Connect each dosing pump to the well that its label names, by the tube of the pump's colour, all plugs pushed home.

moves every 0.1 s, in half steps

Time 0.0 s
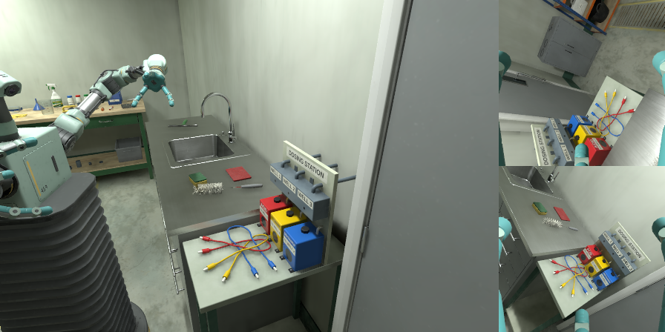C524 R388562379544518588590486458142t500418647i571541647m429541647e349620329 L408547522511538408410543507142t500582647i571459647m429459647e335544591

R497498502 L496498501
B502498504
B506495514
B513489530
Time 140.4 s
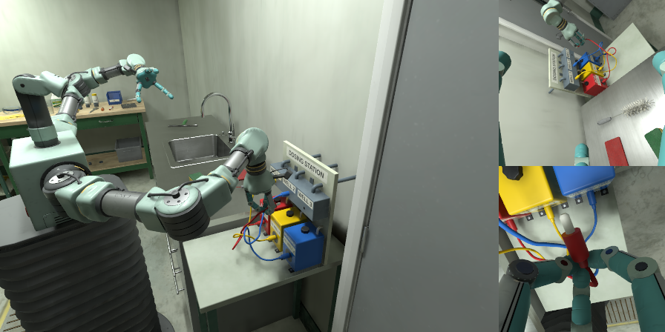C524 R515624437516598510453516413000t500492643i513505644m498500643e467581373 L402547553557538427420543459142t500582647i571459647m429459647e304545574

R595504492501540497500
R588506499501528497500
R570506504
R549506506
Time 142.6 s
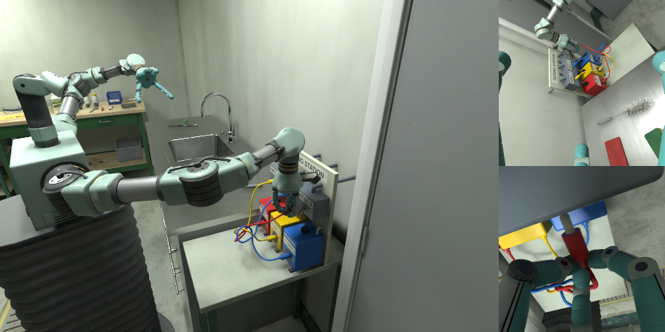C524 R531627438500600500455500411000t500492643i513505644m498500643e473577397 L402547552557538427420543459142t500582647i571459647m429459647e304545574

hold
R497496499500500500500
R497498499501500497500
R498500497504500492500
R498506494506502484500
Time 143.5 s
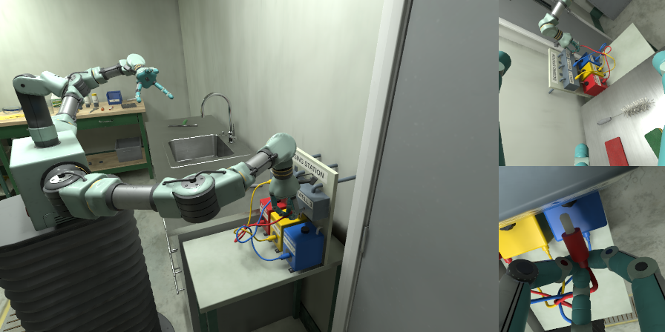C524 R531629437514599506454512412000t500492643i513505644m498500643e472582385 L402547552557538427420543459142t500582647i571459647m429459647e304545574

hold
R497498499
hold
hold
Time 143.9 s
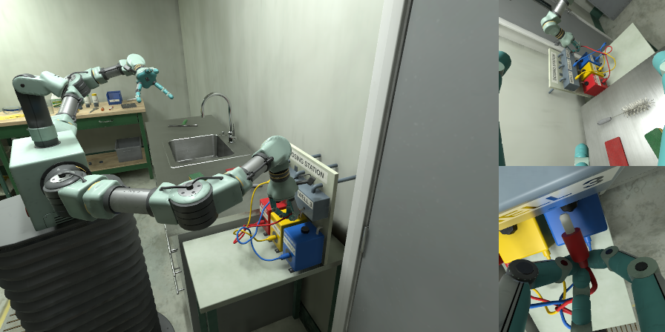C524 R532630437519598508455516412000t500492643i513505644m498500643e471583383 L402547553557538427420543459142t500582647i571459647m429459647e304545574

hold
R498498501
R500500507
R503500512
R507498514499500503500
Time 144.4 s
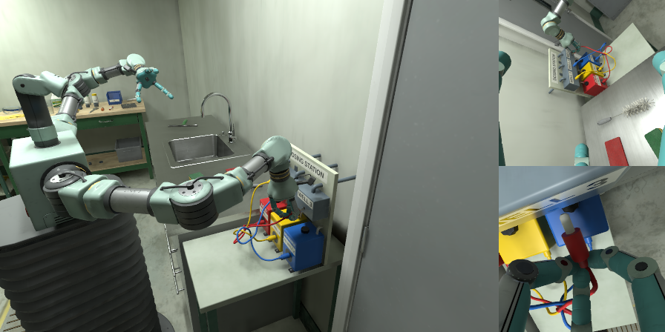C524 R532630438519598508455516412000t500492643i513505644m498500643e471583383 L402547552557538427420543459142t500582647i571459647m429459647e304545574

R509494511497498509500
R509488506494498516500
R508482502490498521500
R506480501488498525500
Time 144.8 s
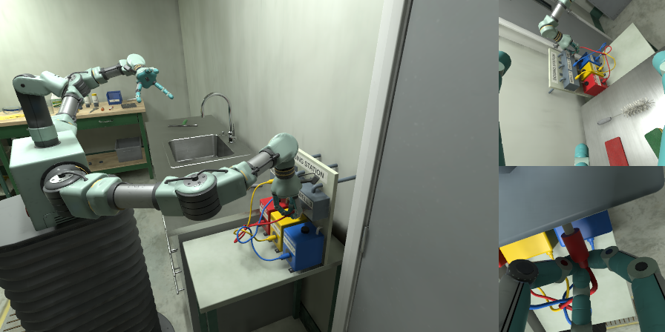C524 R533629439512599505454510412000t500492643i513505644m498500643e473581391 L402547553557538427420543459142t500582647i571459647m429459647e304545574

R506480501489498524500
R506482501492498517500
R504488499495498511500
hold
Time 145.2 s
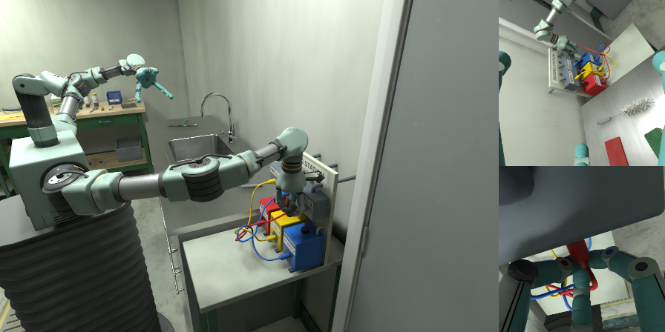C524 R534627440500600501454501411000t500492643i513505644m498501643e474577402 L402547553557538427420543459142t500582647i571459647m429459647e304545574

hold
hold
hold
hold
R486496493
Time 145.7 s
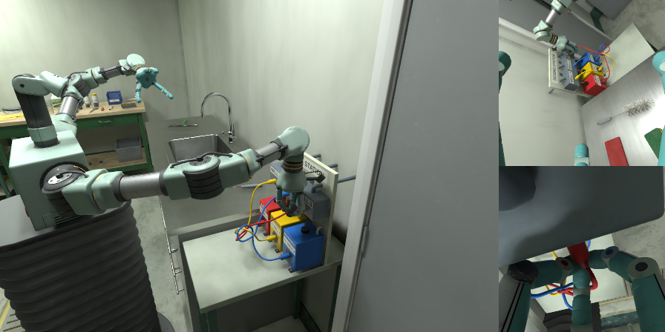C524 R534627439499600500455500411000t500492643i513505644m498501643e474577403 L402547553557538427420543459142t500582647i571459647m429459647e304545574

R475496488
R475496488
R482496491
hold
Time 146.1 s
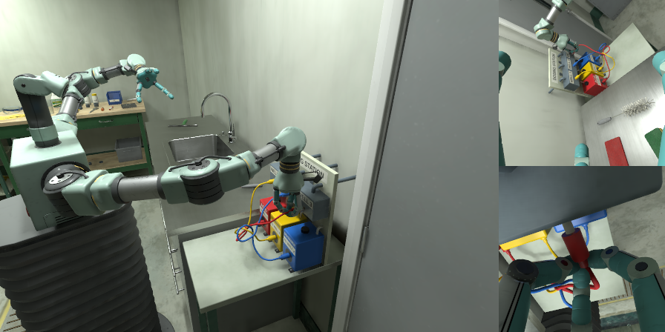C524 R531627438500600500455500411000t500492643i513505644m498501643e473577398 L403547553557538427420543459142t500582647i571459647m429459647e304545574

hold
hold
hold
hold
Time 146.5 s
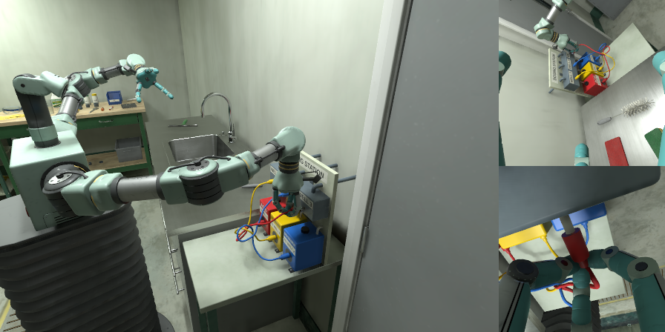C524 R531626438500600500455500411000t500492643i513505644m498501643e473577397 L402547553557538427420543459142t500582647i571459647m429459647e304545574

R498502497502502496500
R497504495505502489500
R497510492508502480500
R499512491512502471500
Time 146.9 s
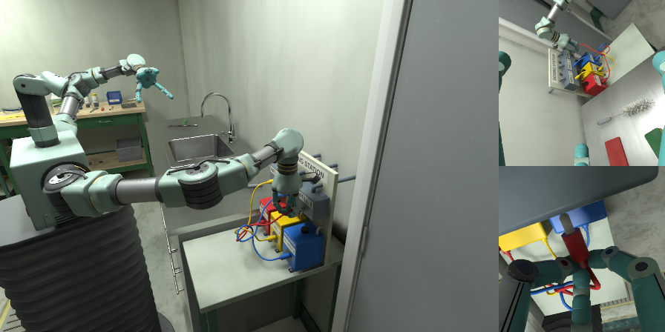C524 R531627438504600502454504411000t500492643i513505644m498501643e473578393 L402547553557538427420543459142t500582647i571459647m429459647e304545574

R499512491513502472500
R499508491511502476500
hold
R499500498503502493500
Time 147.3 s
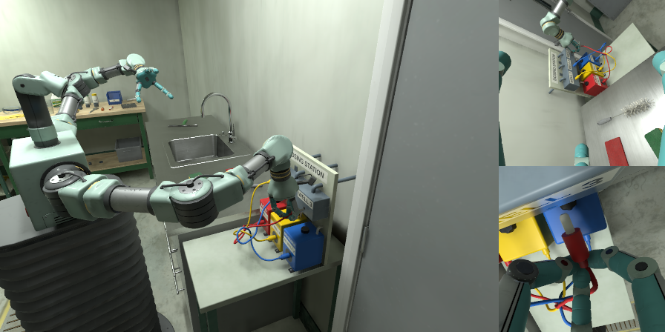C524 R532629437517598507455515412000t500492643i513505644m498501643e471582383 L402547552557538427420543459142t500582647i571459647m429459647e304545574

hold
L497498499
hold
hold
R497498502
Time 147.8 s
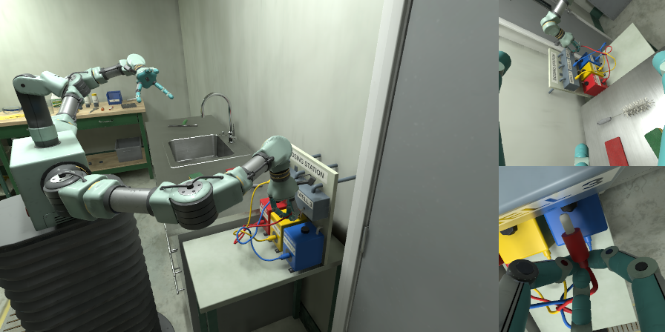C524 R532630437519598508454516413000t500492643i513505644m498501643e471583383 L402547553557538427420543459142t500582647i571459647m429459647e304545574

R498498508
R503498512
R507498514498498501500
R509494511496498508500
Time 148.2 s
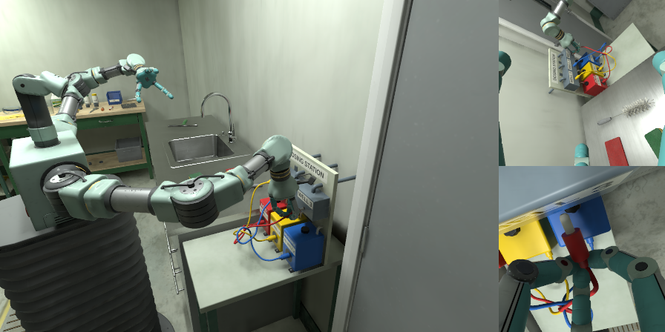C524 R532630439519598508454516413000t500492643i513505644m498501643e471583385 L402547552557538427420543459142t500582647i571459647m429459647e304545574

R509488506493498514500
R508482502490498521500
R506480501489498524500
R506480501490498521500
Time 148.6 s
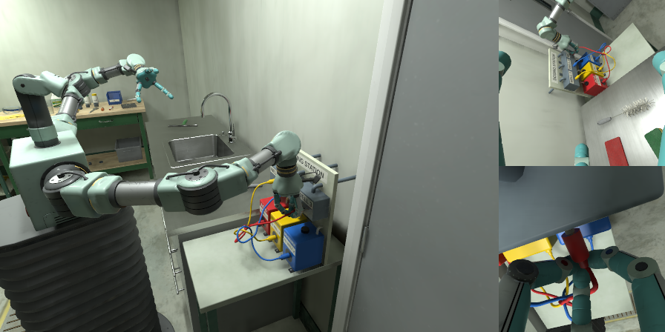C524 R534629439510599504454508412000t500492643i513505644m498501643e473579394 L402547553557538427420543459142t500582647i571459647m429459647e304545574

R503484501492498517500
R503488501
R502492499
hold
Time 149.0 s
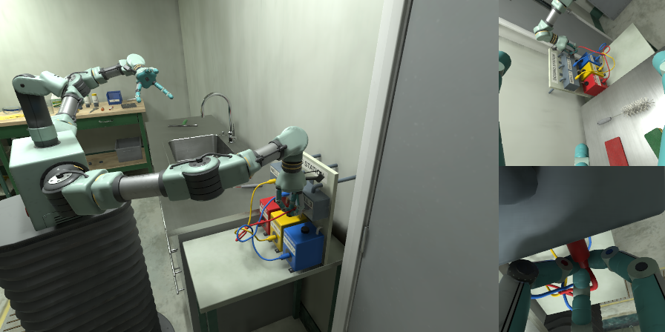C524 R534627440500600500454500411000t500492643i513505644m498501643e474577402 L402547553557538427420543459142t500582647i571459647m429459647e304545574

hold
hold
hold
R486498493
R475498488
